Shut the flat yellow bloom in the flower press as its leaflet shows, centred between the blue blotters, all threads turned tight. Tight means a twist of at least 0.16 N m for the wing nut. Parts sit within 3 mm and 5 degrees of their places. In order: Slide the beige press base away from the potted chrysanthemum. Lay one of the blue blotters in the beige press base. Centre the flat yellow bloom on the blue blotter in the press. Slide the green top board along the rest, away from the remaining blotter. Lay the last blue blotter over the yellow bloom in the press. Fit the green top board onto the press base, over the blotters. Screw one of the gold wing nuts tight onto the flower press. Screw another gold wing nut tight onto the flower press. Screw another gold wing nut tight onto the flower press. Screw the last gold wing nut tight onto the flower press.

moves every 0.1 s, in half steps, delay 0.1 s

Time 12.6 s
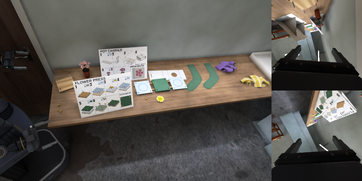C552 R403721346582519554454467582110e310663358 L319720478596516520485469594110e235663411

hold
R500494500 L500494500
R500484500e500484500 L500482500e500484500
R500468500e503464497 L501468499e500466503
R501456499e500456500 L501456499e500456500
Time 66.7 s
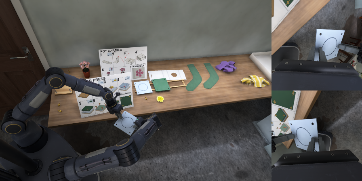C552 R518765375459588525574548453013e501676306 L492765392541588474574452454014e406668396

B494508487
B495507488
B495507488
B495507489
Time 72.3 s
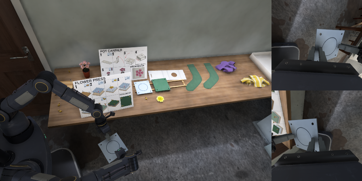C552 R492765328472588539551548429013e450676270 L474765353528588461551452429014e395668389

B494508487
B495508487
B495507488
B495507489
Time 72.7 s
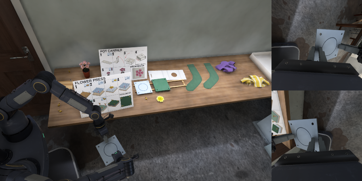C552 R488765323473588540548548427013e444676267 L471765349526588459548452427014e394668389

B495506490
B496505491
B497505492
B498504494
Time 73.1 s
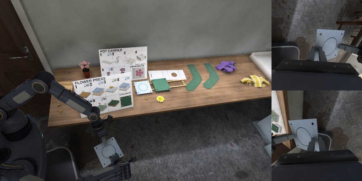C552 R485765320475588541546548425013e439676265 L469765347525588459546452426014e393668388

B498503495
hold
B499501499
B498503495
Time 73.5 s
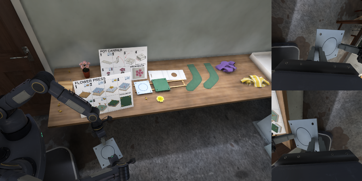C552 R484765319475588541545548425013e437676265 L468765346524588458545452425014e393668388

B494508487
B492511482
B494508487
hold
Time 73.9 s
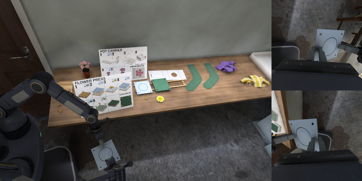C552 R479765315477588542542548423013e431675263 L465765343523588457542452423014e391668388

hold
hold
hold
hold
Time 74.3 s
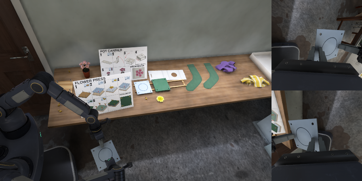C552 R480766315477588542541548423013e430676263 L465766342523588458542452423014e391668388

hold
hold
R497498501500500500500 L497498501500500500500
hold
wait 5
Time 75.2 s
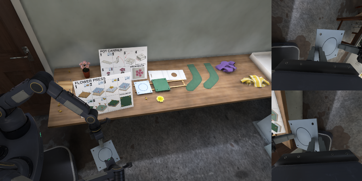C552 R479765315476587542541548423013e430676262 L465765342523588457542452423013e391668388

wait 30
R487494508 L487494508
R472488520500502500500 L474488520500502500500
R449478535500504500500 L453478536500504500500
R432470548498504499500 L436472549500504500500
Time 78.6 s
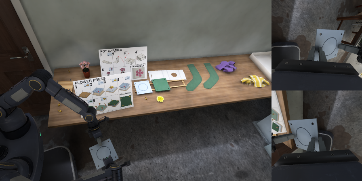C552 R476764318477587543541549423013e429673262 L462764345522587457541452423013e389666390

R418464558498504499500 L421468559500504500500
R412464562500504500500 L418466564500506500500
R409464563500504500500 L415464565500506500500
R411464564500506500500 L418466564502506501500
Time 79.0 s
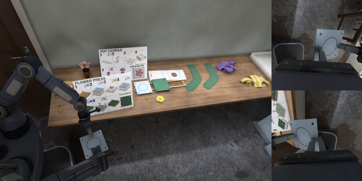C552 R458757330479588543538548421013e421662264 L445757358521587456538451422013e377656401

R413466564500506500500 L419466566502506501500
R410466568500504500500 L416466570
R412468568501504503500 L418470568500504500500
R413468571501504503500 L419470571500506500500
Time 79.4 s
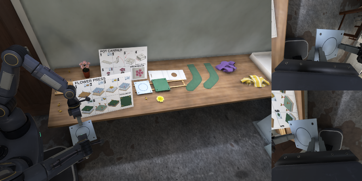C552 R439750344481588544534548419013e412652268 L427750373519587456535451420013e360648411

R415472571500504500500 L421472572500506500500
R416474574500504500500 L420474573501506503500
R418476575500504500500 L422478574501506503500
R419478577502504501497 L425480577500506500500
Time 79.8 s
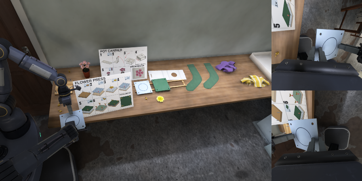C552 R421744360483588545531548418012e406646275 L410744390517588455532452418013e342643416

R422482580502504501500 L427484580500506500500
R423486583501506503500 L430488583500504500500
R429492585 L434492585500504500500
R432496590500504500500 L437496588500506500497
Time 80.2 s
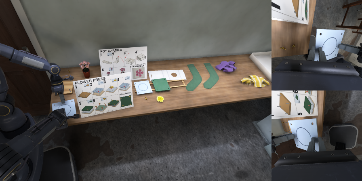C552 R404740378485588545527548417012e402643287 L395741408516587454528451417013e328641416

R436502594500506500500 L442504592502506501500
R440506597502506501500 L445508595502506501500
R448514598502504501500e485516596 L452516598500506500500
R454520598502504501500e484524598 L459522596500504500500
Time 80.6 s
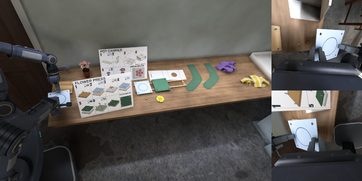C552 R390742398487588546523548415012e398643306 L382742429513588454524452416013e325641418

R462528599502506501500e479530599 L467528597499504502500
R467532599502506501500e478538598 L472534596500506500500
R474540601502504501500e478548596 L478542598500506500500
R482544598503504499500e480556591 L485546595502504501500
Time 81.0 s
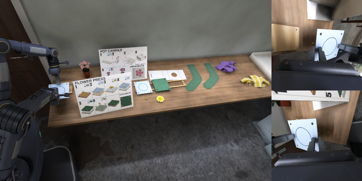C552 R382748420488588546520548414012e393649327 L376748451511587453521451415012e331647428

R488550598503506499500 L493552595502506501500
R496550594502506501500 L499554591500506500500
R501556592500504500500 L504560589500504500500
R504558589503504499500 L508562586500504500500
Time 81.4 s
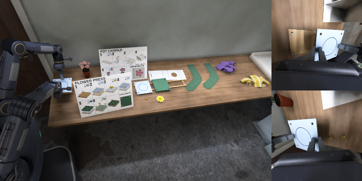C552 R380760442490588547516548414011e388663347 L374760473509587452517451414012e339661442

R507556581503506499500 L511558576500506500500
R509550569 L512554566
R508534548502504501500 L510540544500502500500
R505520527 L506524524
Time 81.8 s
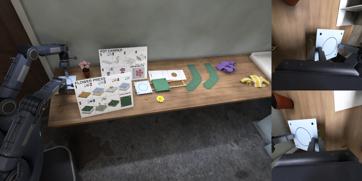C552 R381772458492588547514547413011e385681360 L377772489507587452515451414012e345680453

R502506511 L504508506502502501500
hold
L500500494
hold
